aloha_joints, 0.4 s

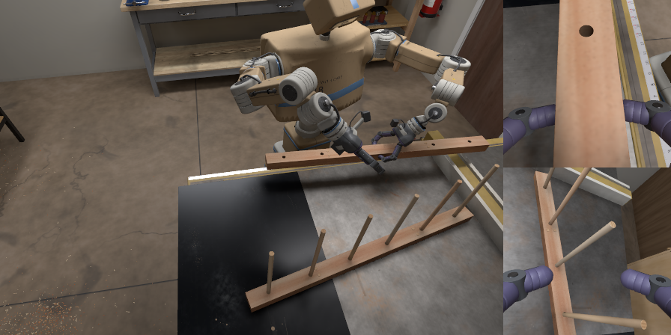R joints 113 30 -74 60 -72 15 134, 598 -172 349, 51 58 -63, 85 -24 47, 55, tips 0 -36 135, 0 36 136. L joints 91 27 -81 87 -67 28 141, 400 47 128, -19 -64 -74, -96 28 0, 43, tips 0 32 133, 0 -28 130. Torso joints 491. Base. Camera 999 -673 987, -62 23 -75, 37 93 -2
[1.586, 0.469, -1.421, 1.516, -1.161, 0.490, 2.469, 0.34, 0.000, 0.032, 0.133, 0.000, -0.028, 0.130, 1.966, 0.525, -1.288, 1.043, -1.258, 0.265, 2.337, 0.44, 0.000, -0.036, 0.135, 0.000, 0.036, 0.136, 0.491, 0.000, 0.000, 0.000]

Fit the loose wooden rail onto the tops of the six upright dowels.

[1.579, 0.505, -1.394, 1.596, -1.132, 0.424, 2.483, 0.22, 0.000, 0.010, 0.121, 0.000, 0.003, 0.111, 1.965, 0.526, -1.287, 1.045, -1.258, 0.264, 2.338, 0.44, 0.000, -0.037, 0.136, 0.000, 0.036, 0.136, 0.491, 0.000, 0.000, 0.000]
